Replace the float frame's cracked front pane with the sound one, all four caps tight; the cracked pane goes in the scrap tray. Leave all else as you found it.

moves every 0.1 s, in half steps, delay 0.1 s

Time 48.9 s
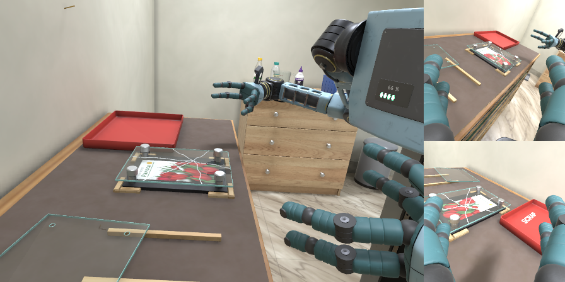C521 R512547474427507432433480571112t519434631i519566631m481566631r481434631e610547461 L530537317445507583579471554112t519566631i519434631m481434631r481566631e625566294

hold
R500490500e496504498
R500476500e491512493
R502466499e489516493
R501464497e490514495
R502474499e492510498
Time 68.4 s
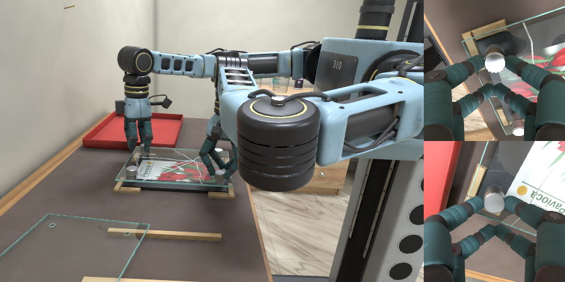C521 R450575434500600500552500415019t519483630i519518631m481507627r481495627e507525484 L505575405500600499402500521019t518518631i519483631m481494627r481506627e515528330

R521498488500358500500t499510496m500494497 L481500495501358502500
R524498493500358500500i501480492r500506497 L481498492500358500500
R524498497500356500500e501494513 L484500489500358500500e503504493
R524498502500356500500e502494520 L488500484500358500500
R522498505500366500500t500508497i500484494m500495498r500505498e503494521 L491498482501366502500t500490497i500514495m500505498r500495498
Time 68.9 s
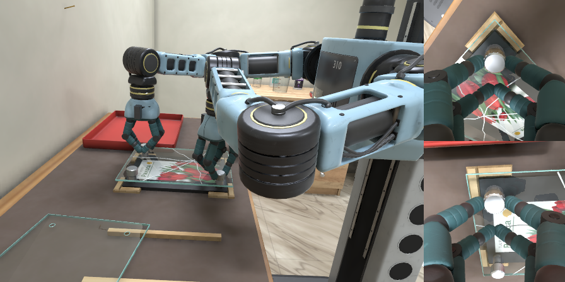C521 R454575431500600500600500508019t518482630i519518631m481507627r481495627e508525486 L500575404500600500436500423019t518518631i519483631m481494627r481506627e516530330

R516498504500406500500t500503499i500495498m500498499r500502499e501494513 L496498486500406500500t500497499i500505498m500502499r500498499
R509498504t500499500i500501500m500501500r500499500e501500506 L499498494500452500500t500501500i500499500m500499500r500501500
Rt500497500i500503500m500503500r500497500 Lt500503500i500497500m500497500r500503500
Rt500495500i500505500m500505500r500495500 Lt500505500i500495500m500495500r500505500
Rt500493500i500506499m500511502r500487502 Lt500507500i500494500m500488502r500512502
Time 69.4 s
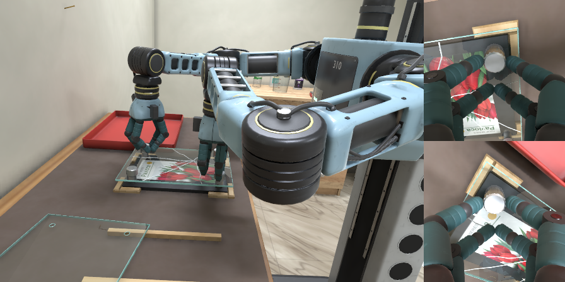C521 R456575432500600500583500556024t518480630i519520631m481509627r481493627e508524489 L499575402500600500484500401024t518520631i519480631m481492627r481508627e517531328

R503498501500500500500t500496500i500504500m500513503r500486503 L502500499t501505500i500496500m500487503r500513503
Rm500511503r500488503 Lt501501500m500488503r500512503
Rm500508502r500492502 Lm500492502r500508502
hold
Rt500500501r500497501
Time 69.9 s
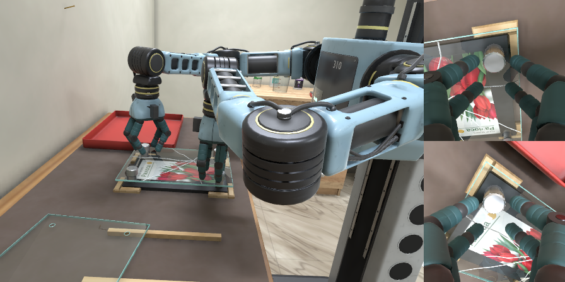C521 R456574432500600500583500556034t518475630i519525631m481522630r481478630e508524489 L499575402500600500484500401033t519525631i519476631m481478630r481522630e517531328

hold
hold
R495500496500548500500 L505500509500548500500
R487500494500596500500 L509500515500598500500
R481500495500632500500 L513500518500632500500
R479498501498640501500e498500480 L516498519500640500500
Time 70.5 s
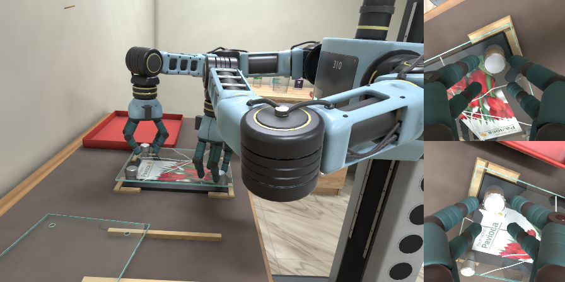C521 R455575432500600500597500524034t518475631i519525631m481524631r481476631e508525487 L500575403500600500450500413033t519524631i519476631m481476631r481524631e517531329

R480498505501642502500e499498482 L520498514500642500500
R482498509501642502500e499496487 L522498510500642500500
R484500512500640500500 L524500504500642500500
R489498516500640500500 L523498500500640500500
R492500521500642500500 L525500495500640500500
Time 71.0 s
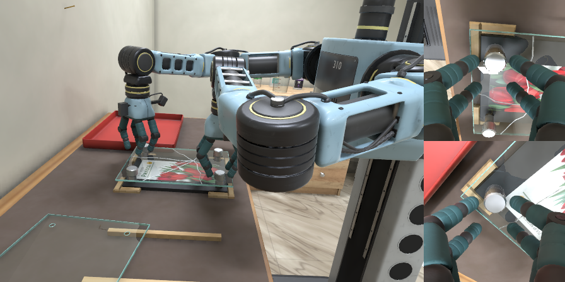C521 R450575433500600500566500425034t518475631i519525631m481524631r481476631e507525484 L504575406500600500400500504033t519524631i519476631m481476631r481524631e515529331

R496498521501642502500 L522498489500640500500
R500500523501642502500 L520498486500642500500
R504498523501642502500e503506517 L516498484500642500500
R511500522500642500500e503504521 L512500481500642500500
R514500520500642500500 L508500479500642500500
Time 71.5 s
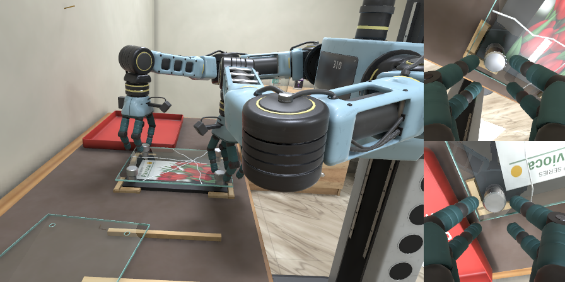C521 R449574438500600501464500407034t518475631i519525631m481524631r481476631e508527486 L508575403500600500457500590033t519524631i519476631m481476631r481524631e516527328

R518500515500640500500 L503500477498642501500
R522498513500640500500 L496500477498642501500
R523498507500642500500 L492498479500642500500
R524498504500642500500 L489498481500642500500
R524498497500642500500e505514509 L485498486500640500500
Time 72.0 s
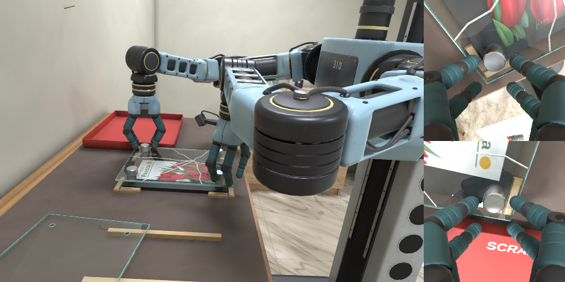C521 R453574441500600500401500489034t518475631i519525631m481524631r481476631e509530491 L508575398500600500561500579033t519524631i519476631m481476631r481524631e519525323

R524498493501642502500 L482500490500640500500
R522500489500642500500 L481500495500642500500
R520500486500642500500 L478500499498642501500
R515500482500642500500 L479498503498642501500
R511500479500642500500t500506500i500495500m500496501r500505500 L482498509498642501500t500496500i500505500m500504500r500496500e491490512
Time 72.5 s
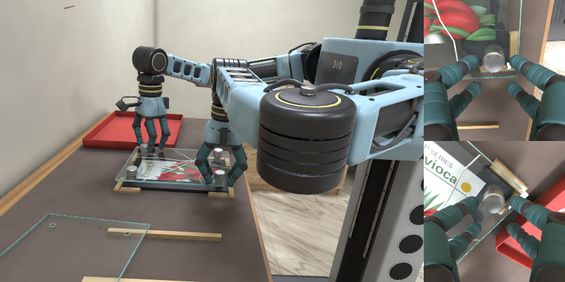C521 R458574439500600500445500583034t518475631i519525631m481524631r481476631e510534492 L503575396500600500598500482033t519524631i519476631m481476631r481524631e520524322

R505498478500642500500 L485498514500642500500e489486516
R502498480500634500500t500506500i500495500m500496500e499510475 L486500515500634500500t500496500
R501498486501592502500t500504500i500495500m500495500r500505500 L491498512500594500500t500496500i500505500m500504500r500496500
R501498495501538502500t500504499i500495499m500495499r500504499 L499498505500540500500t500496500
R504500507500466500500t501508497i500489496m500489496r500510497 L507498496500466500500t500498499i500505498m500504499r500497499
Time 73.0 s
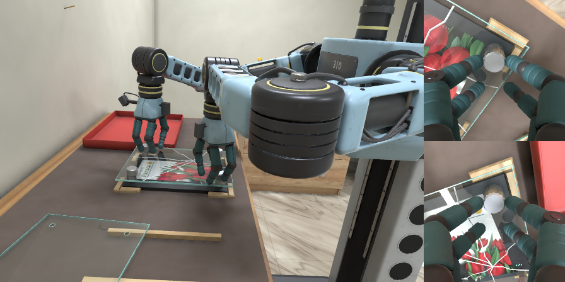C521 R458574434500600500534500594022t518481632i519520631m481519631r481482631e511538487 L500575399500600500544500410023t519519631i519480631m481481630r481519630e518521325

R505500516500408500500t501512495i500482493m500483493r500516493 L512500488500406500500t500494498i500512496m500510497r500490497
R502498522500372500500t500513494i500482492m500484493r500515493 L517500485500372500500t500489495i500519492m500516493r500484493
R498498524500360500500t500514495i500481492m500488495r500512495 L521500488500360500500i500519492m500515494r500485494
R493498523500358500500m500493497e497478518 L523498491500358500500t500488496i500520492m500511495r500489495
R489498521500358500500e495472515 L524498497500358500500m500506498r500494498
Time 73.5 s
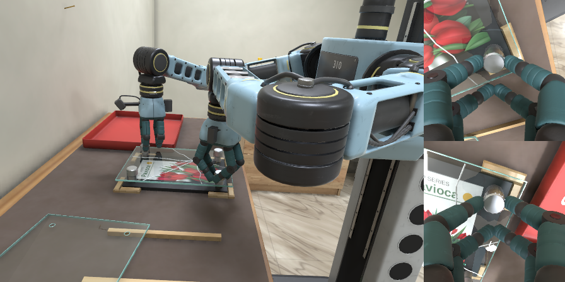C521 R458575438500600500459500591019t519482631i519518630m481506626r481494626e511536490 L502575397500600500594500466019t519517630i519482631m481494626r481506626e519522322

R484498516500360500500 L524498502500358500500
R482498513500360500500 L524498504500358500500
R479496508500358500500 L522500510500358500500
R479498503500358500500 L520500514500360500500
R478498499500358500500 L516500519500358500500
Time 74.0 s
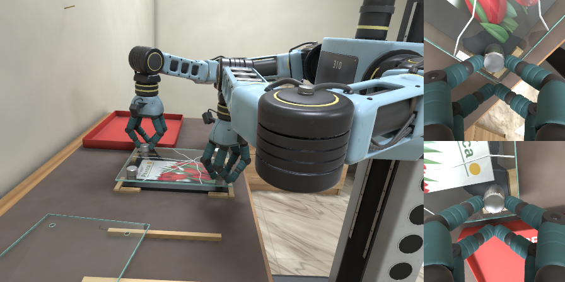C521 R454575441500600500400500506019t519482631i519518630m481506627r481494627e510531492 L507575398500600500573500568019t519517630i519482631m481494627r481506627e519524322

R480498493500358500500 L512498521500358500500
R484498489500358500500 L508498521500358500500
R486498485500358500500e492480475 L503498521500358500500
R490498480500358500500e496480477 L497500523500358500500
R495496480500358500500 L493500520500358500500
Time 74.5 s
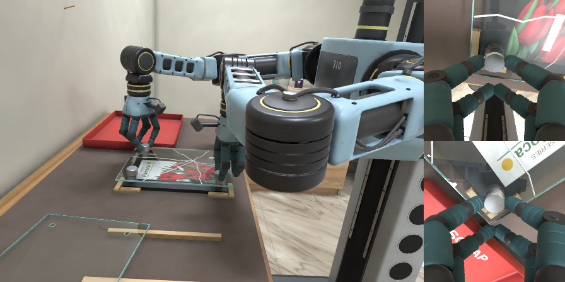C521 R450575438500600500449501414019t519483631i519518630m481506627r481494627e508528488 L508575402500600500474500596019t519518630i519482631m481494627r481506627e517526326

R498498478498358501500i501481493m500494498r500505498 L490500518501358502500
R504498479498358501500t499512496i501482493m500495498 L486500515501358502500
R508498479500360500500i502482493 L483498510500358500500
R514498480500358500500t499511497i502483494m500496499r500504499 L481498507500358500500
R519498484500358500500t500509497i502485495m500498499r500502499e500492500 L479500501500358500500
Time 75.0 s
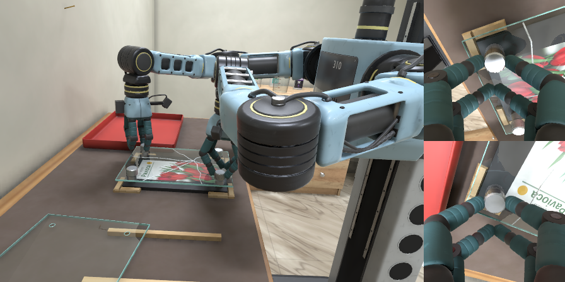C521 R450574434500600500553500415019t519483631i519518631m481506627r481493627e507526484 L505575405500600500402500521019t519518630i519483631m481494627r481506627e515528330

R521498488500358500500i502486495m500499499r500501499e499488505 L481500495501358502500
R524498493500358500500t500507498i502489497m500502501r500498501 L483498491501358502500e503504493
R524498497500358500500t500505498i502492497m500504501r500496501 L484498489500358500500e504504491
R524498502500358500500t500505499i502492498m500504502r500496502 L488498484500358500500
R523498507500368500500t500504499i502494498r500498501 L491500482500366500500t500491497i500515495m500504498r500495498
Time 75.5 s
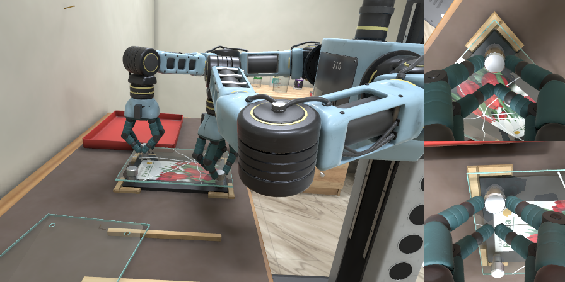C521 R454574431500600500600500508020t519483631i519519631m481508628r481491628e507524486 L500574404500600500437500423019t519518630i519483631m481494627r481506627e516530330

R517498506500408500500t500501500i501498500m500499500r500501500 L495500487501406502500t500497499i500505498m500501499r500498499
R509498504500454500500t500499500i500501500 L499500494t500501500i500499500m500499500r500501500
Rt500497500i500503500m500501499r500499499 L501500497500486500500t500503500i500497500m500497500r500503500
Rt500495500i500505500m500504500r500496500 Lt500505500i500495500m500495500r500505500
Rt500493499i500507499m500511501r500489501 Lt500507500i500494500m500488502r500512502
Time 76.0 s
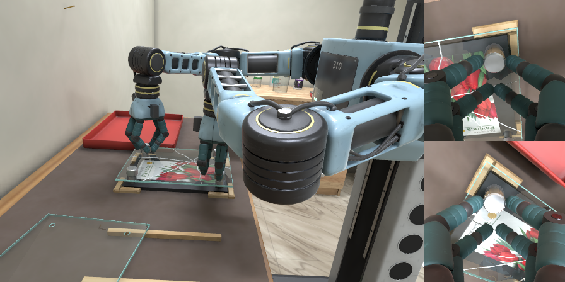C521 R456574432500600500582500557025t519480632i519521631m481509628r481490628e508524489 L499575402500600500484500401024t519520630i519480631m481492627r481508627e517531328

Rt500496499i500503500m500512502r500488502 Lt500504500m500487503r500513503
R503500501500500500500m500511502r500490502 Li500498500m500489503r500512503
Rr500493502 Lm500492502
Rm500504501 Lm500495502r500505502
hold
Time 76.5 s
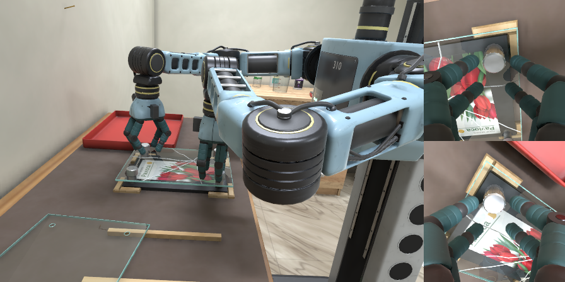C521 R456574432500600500582500557033t519475631i519525631m481523630r481477630e508524489 L499575402500600500484500401034t519525630i519475631m481478630r481522630e517531328

Lt500500501
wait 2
R493498497500548500500m500501500 L505498509500548500500
R487498494500598500500 L509498515500596500500
R481498495500632500500 L513500518500632500500
R479500501500640500500 L516500519500640500500
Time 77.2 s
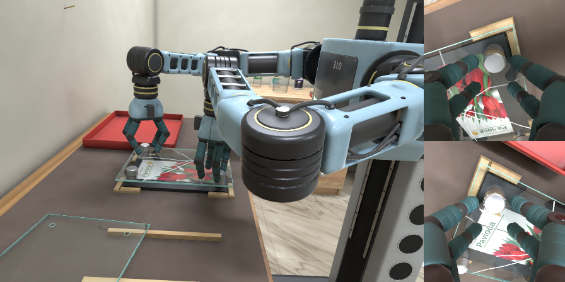C521 R455574432500600500594500534033t519475631i519525631m481524631r481476631e508524487 L500574403500600500460500408034t519525631i519475631m481476631r481524631e516530329

R481498504500640500500e498498480 L520500514500642500500
R482500509501640502500e498496485 L522498510500642500500
R484498512501642502500 L524498504500642500500
R487498517501642502500 L523498500500640500500
R492498521500642500500 L523500496500640500500
